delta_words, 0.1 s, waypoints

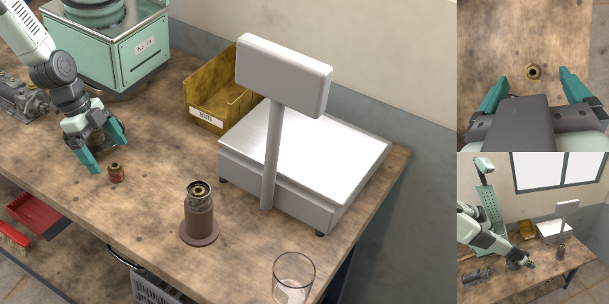R -251 862 884, 42 88 -20, -42 0 -91, 94. Camera 1835, 2 69 72, 100 -3 0

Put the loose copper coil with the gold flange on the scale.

R right 1 near 1 cw 1
